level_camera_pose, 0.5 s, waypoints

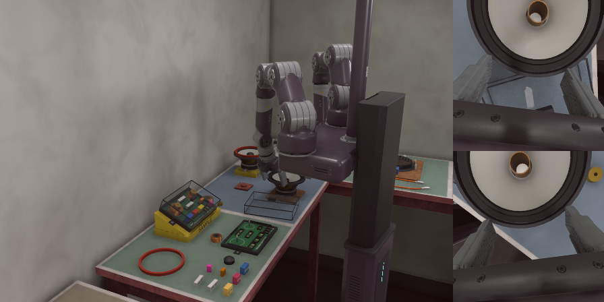R 330 726 1816, -35 93 -13, -35 0 93, 94. L 195 726 1730, 27 93 27, 71 0 -70, 94. Base. Camera 828, -1 32 95, 100 2 0
R583682704465593487465500593094 L549681682527593527571500430094 B500500500

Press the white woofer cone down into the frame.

R583680704465593487464499593094 L548679682526593527571500430094
